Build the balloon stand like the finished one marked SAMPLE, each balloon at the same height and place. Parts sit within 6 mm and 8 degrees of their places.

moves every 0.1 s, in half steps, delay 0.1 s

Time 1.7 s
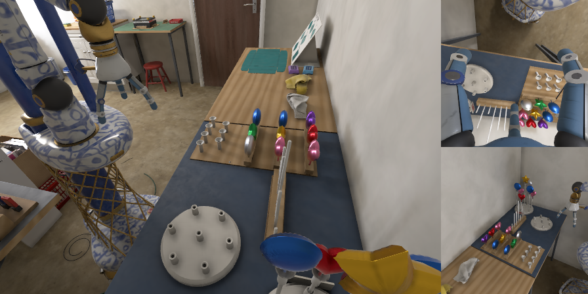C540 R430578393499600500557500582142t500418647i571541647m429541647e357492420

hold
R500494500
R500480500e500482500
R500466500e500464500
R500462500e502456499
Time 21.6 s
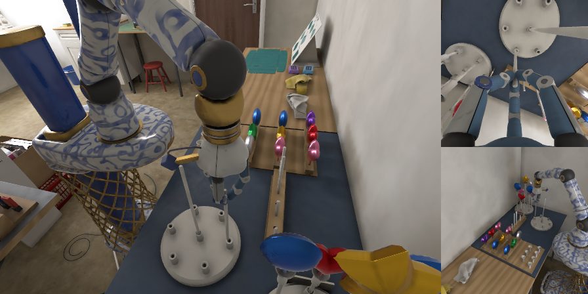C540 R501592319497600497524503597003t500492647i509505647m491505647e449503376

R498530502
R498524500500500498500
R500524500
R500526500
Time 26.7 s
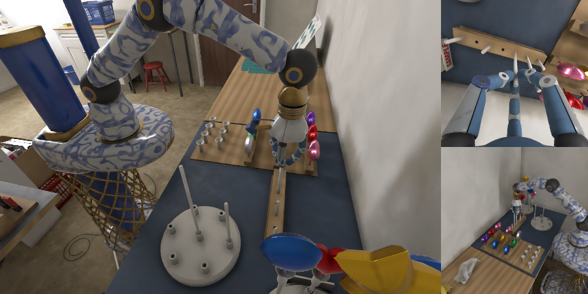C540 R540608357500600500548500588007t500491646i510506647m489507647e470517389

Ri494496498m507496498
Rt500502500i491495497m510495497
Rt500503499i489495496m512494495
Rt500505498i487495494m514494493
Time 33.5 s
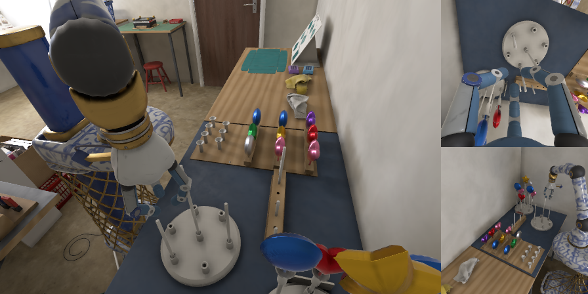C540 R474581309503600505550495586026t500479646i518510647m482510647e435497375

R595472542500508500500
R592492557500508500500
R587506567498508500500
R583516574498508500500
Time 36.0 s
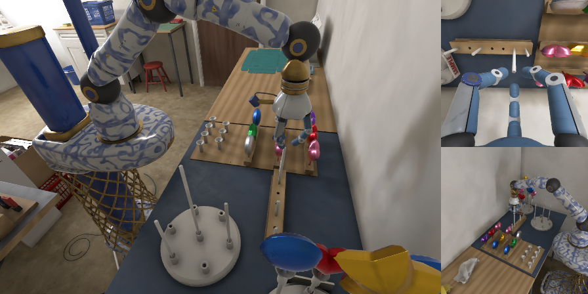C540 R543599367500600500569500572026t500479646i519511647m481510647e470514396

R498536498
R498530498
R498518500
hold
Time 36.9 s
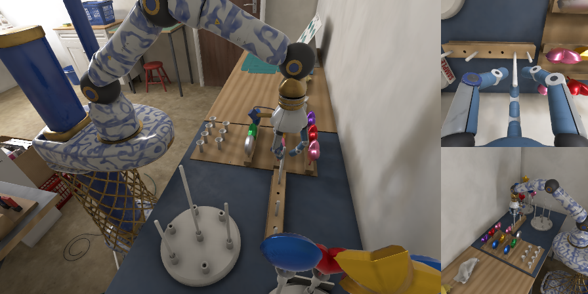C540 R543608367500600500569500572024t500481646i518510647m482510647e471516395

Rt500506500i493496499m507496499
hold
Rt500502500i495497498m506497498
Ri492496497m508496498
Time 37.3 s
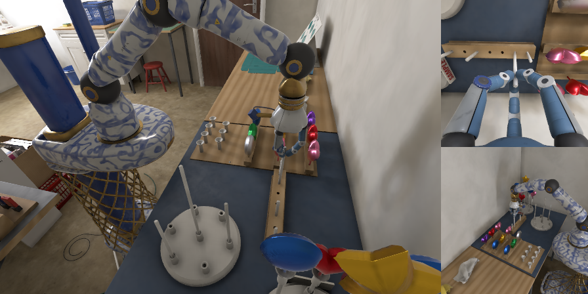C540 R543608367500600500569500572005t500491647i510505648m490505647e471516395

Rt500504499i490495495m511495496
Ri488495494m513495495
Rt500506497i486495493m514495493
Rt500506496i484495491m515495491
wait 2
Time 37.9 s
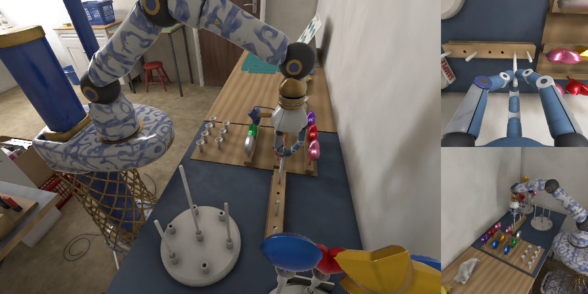C540 R543608367500600500569500572003t500491647i509504648m492504648e471516395

R500484500
R500468500
R498462500
R498462500
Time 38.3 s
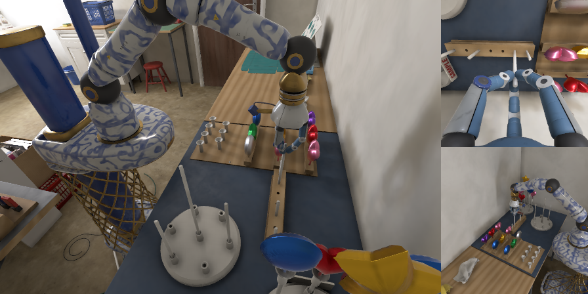C540 R543604367501600500569500572003t500491647i509504647m492504648e470515395

R500462498
R500466498
R500480500
hold
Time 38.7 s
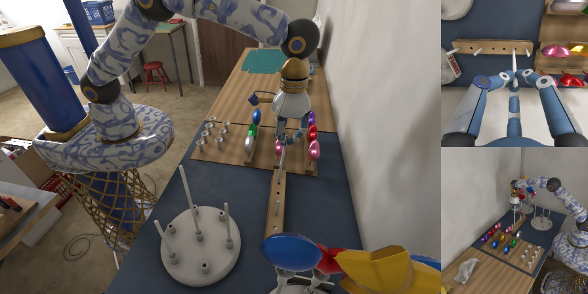C540 R543597367501600500569500572003t500491647i509504647m492504648e468513395

hold
hold
R476482500
R451464501
R428450497
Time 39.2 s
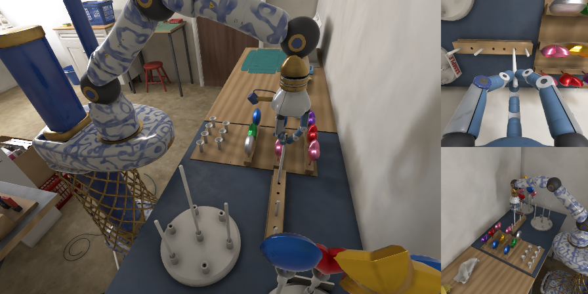C540 R541595367500600500569500572003t500491647i509504647m492504648e467511396

R417448493
R410452488
R405456483502500500500
R404464475
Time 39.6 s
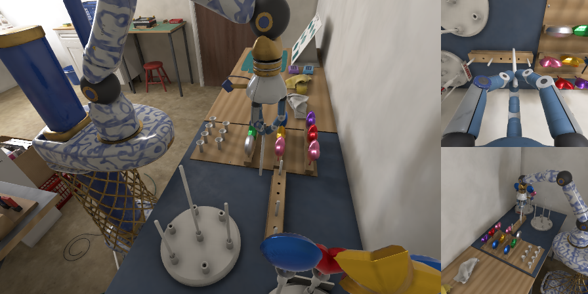C540 R525585366501600500569499572003t500491647i509504647m492504648e452498398

R403474469
R404488463
R405502458502500500500
R407518456
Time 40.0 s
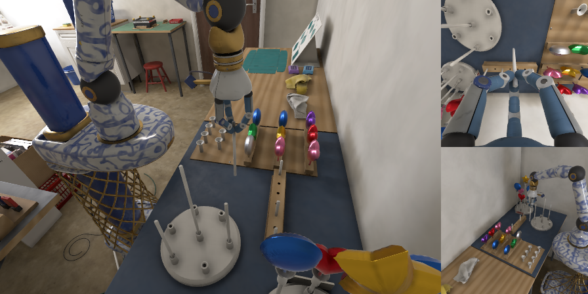C540 R505579360502600501569498572003t500491647i509504647m492504648e437490399

R411530455
R417544458500500500500
R426552461
R439548466
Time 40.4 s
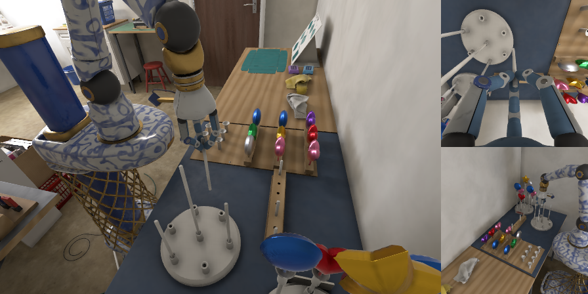C540 R488584352503600502569496572003t500491647i509504647m492504648e428487398

R455538474
R475522486
R491508496
hold
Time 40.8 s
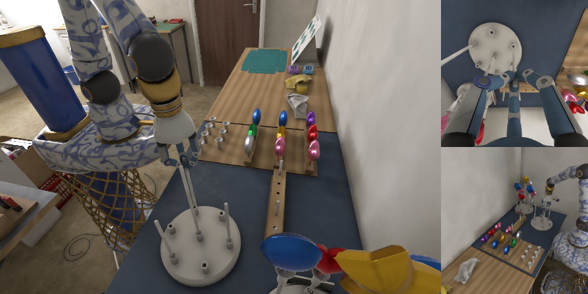C540 R476593345504600502569496572003t500491647i509504647m492504648e427488396

hold
R496510501
R494520503
R496522503
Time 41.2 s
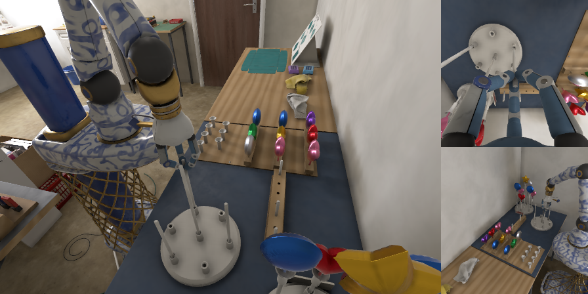C540 R476595345503600502569497572003t500491647i509504647m492504648e427488395

R498520500
R500522498
R500524500
R500524500
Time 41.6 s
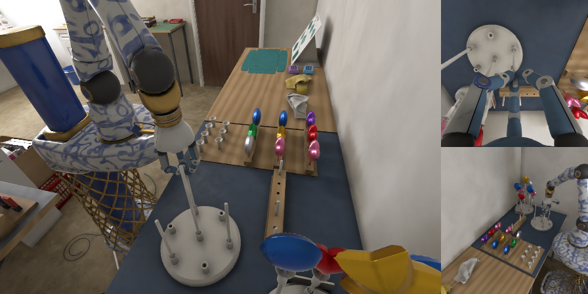C540 R475600345503600502569496572003t500491647i509504647m492504648e429488394

R500522500
R500514500
hold
Rt500501500i498500499m502500499
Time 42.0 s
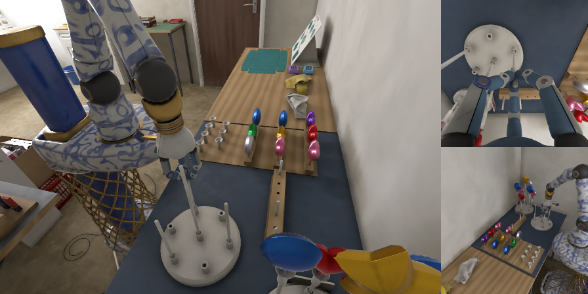C540 R475603345503600502569497572002t500491647i509504647m492504647e431489393

Rt500502500i496500498m503500498
hold
Rt500501499i498499499m502499499
Rt500499499i500499500m501499500
Rt500498500i501500500m500499500
R500498500t500498500i501500500m499500500
R500480500t500497500i502501500m498501500
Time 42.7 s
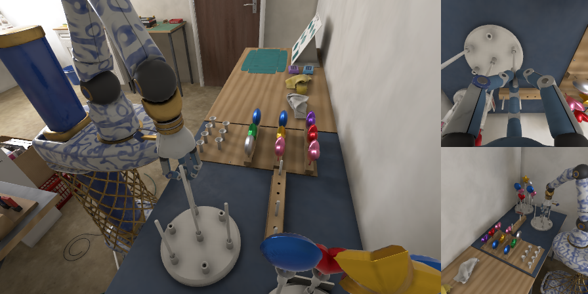C540 R475603345503600502569497572006t500490647i511505648m490505648e431489393

R500458500t500494499i505503499m495504499
R504444501t500489500i508506499m491506499
R514440501t500492500i507505499m493505499
R547440500
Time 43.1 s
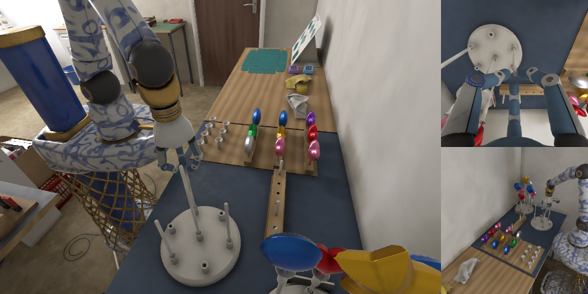C540 R476595346503600501569497572020t500482646i516509647m484509647e428488395

R575448497
R594472489500500502500t500499500e561522487
R600498478
R597522462
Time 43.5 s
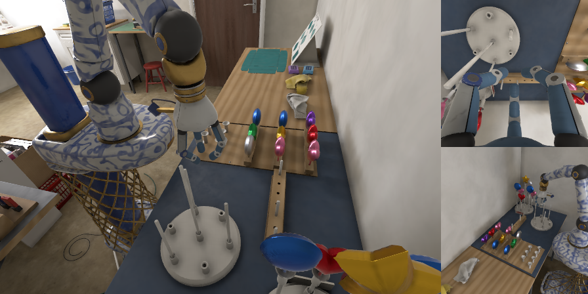C540 R492586344502600502569497572027t500479647i519511646m481511647e433489395

R587538452498500500500
R580552447
R576560450498500500500
R570568449
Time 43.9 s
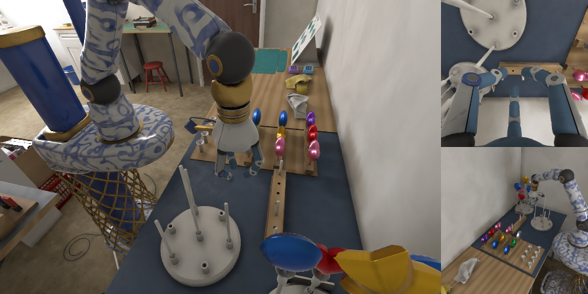C540 R510595335501600501569499572027t500478647i519511646m481511647e451500386

R566572449498500498500
R560576452498500498500
R557576453
R549568459
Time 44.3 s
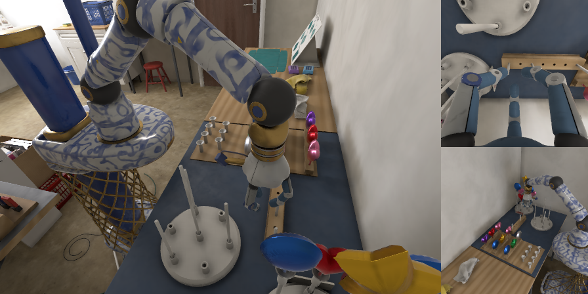C540 R522607326500600501569500572027t500478647i519511646m481511647e464517376

R537552467498500498500
R519530482
R507510493
hold
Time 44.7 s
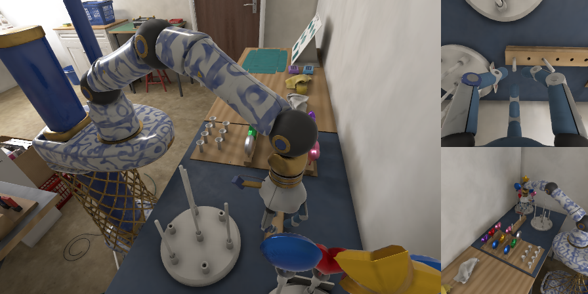C540 R530619319500600500569500572027t500478647i519511646m481511647e471531370

hold
R500516500500500500500
R500530500
R500538498
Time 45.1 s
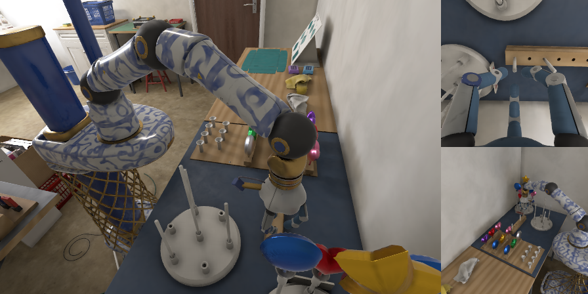C540 R530621319500600500569500572027t500478647i519511646m481511647e471532370

R498538498
R498536500
R500532500
R500520500
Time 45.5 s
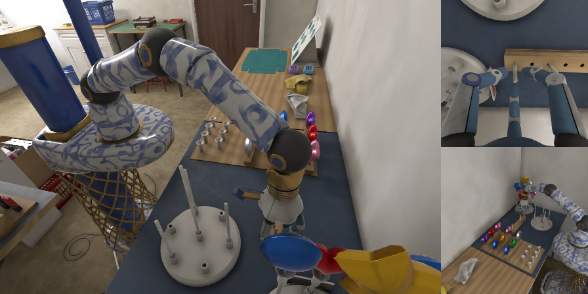C540 R530629319500600500569500572027t500478647i519511646m481511647e472535369

hold
hold
hold
Rt500510500i491495500m509495500
Rt500514500i491495501m509495501
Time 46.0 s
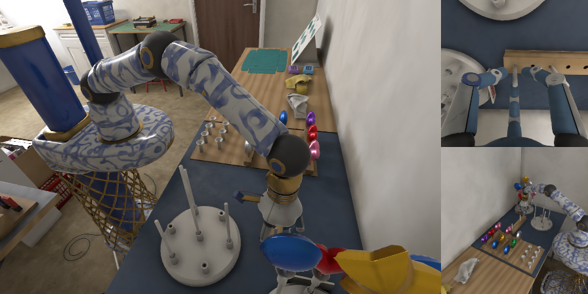C540 R530630319500600500569500572027t500478647i519511646m481511647e472536368

Rt500512500i491495500m510495500
Ri493496499m507496499
hold
Ri494497499m505497499
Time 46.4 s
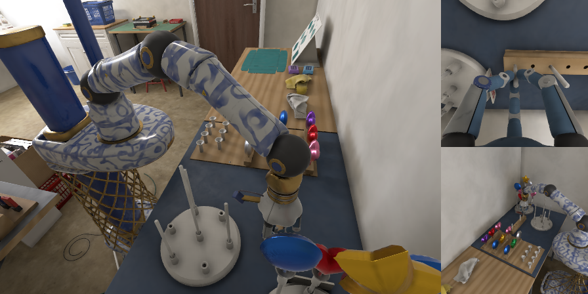C540 R530630319500600500569500572006t500491647i510506647m490506648e472536368

Rt500502499i492496498m507496497
Rt500503498i489495496m510495496
Rt500505498i487495495m512495495
Rt500506497i486495493m514495493
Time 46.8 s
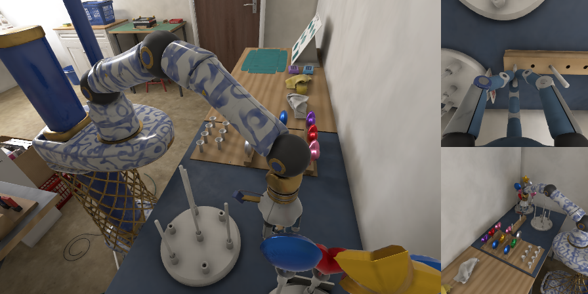C540 R530630319500600500569500572004t500491647i509504648m491504648e472536368

Rt500507497i485496491m515496491
hold
R500498500
R500484500
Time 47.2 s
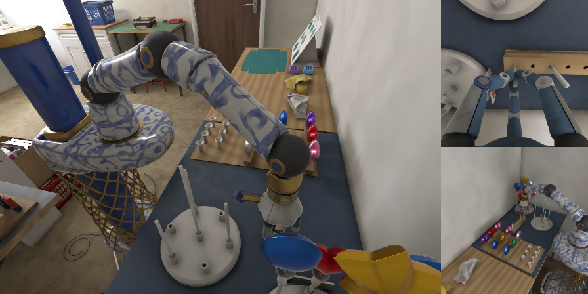C540 R530630319500600500569500572003t500491647i508504648m491504647e472536368

R500470500
R500462500
R500462500
R500464498
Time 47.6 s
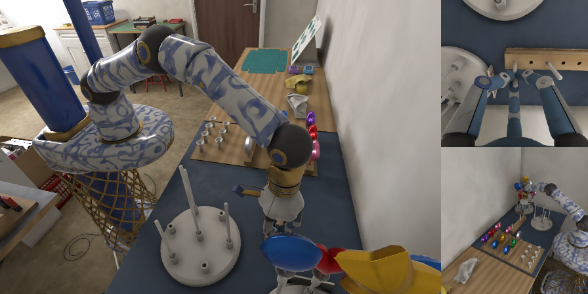C540 R530624319500600500569500572003t500492647i508505648m491504647e472534369

R498466500
R498480500
hold
hold
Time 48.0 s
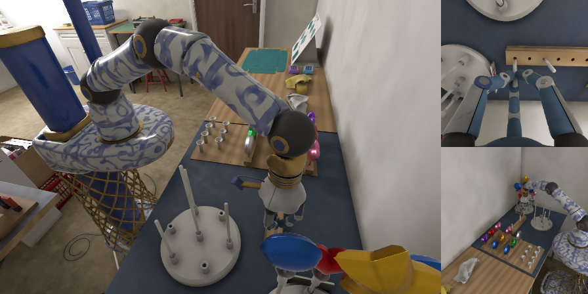C540 R530619319500600500569500572003t500492647i508505648m491504647e470531370

R486476490500496500500
R472452479500490500500e484474499
R458434471500484500500
R451428466500480502500
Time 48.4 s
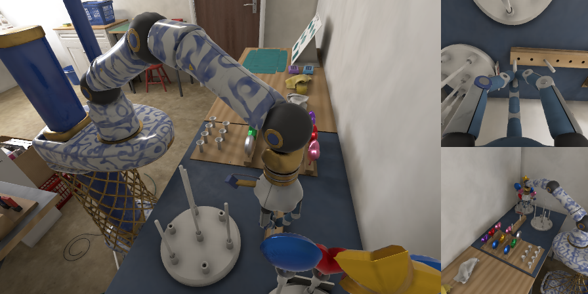C540 R526612316500600500566500575003t500492647i508505648m491504647e469528369

R441428464500476502500
R430438464500474502500
R420460464500474502500
R412484463500474502500
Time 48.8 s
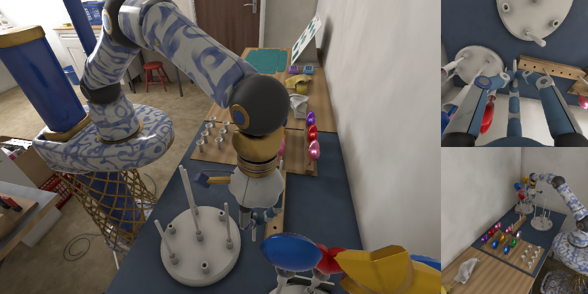C540 R513599309500600500551500586003t500492647i508505648m491504647e460519368

R411514471500474502500
R415538481500474502500
R423560492500476502500
R433568500500478500500
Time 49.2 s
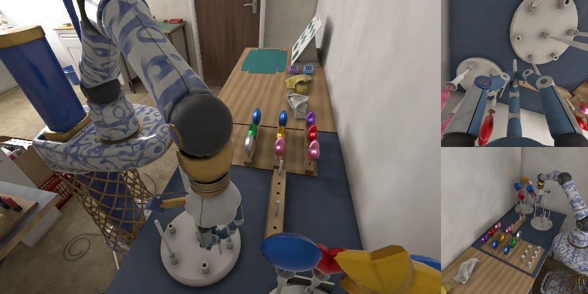C540 R497601303499600500536500593003t500492647i508505648m491504647e451512365

R450566505500484500500
R466552504500490500500
R484530503500494502500
hold
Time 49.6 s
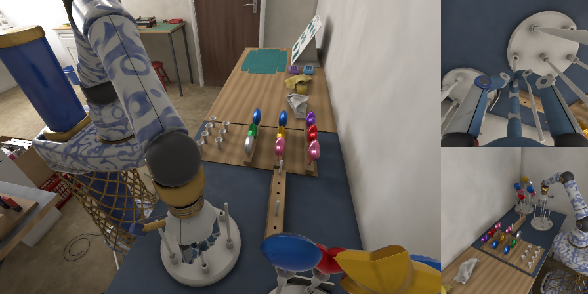C540 R485616304499600501524499597003t500492647i508505648m491504647e447511363

R500500500500500500500
hold
R500500500
R504510501
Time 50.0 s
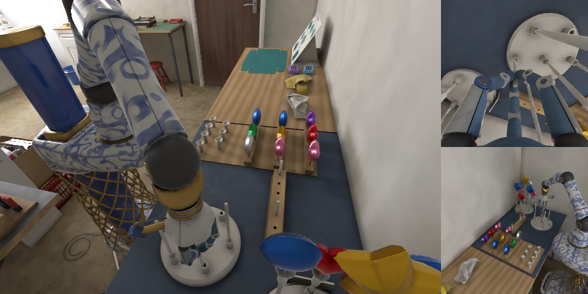C540 R485616304499600501524499597003t500492647i508505648m491504647e447512363

R507520503
R505522503
R500520502
R500520500
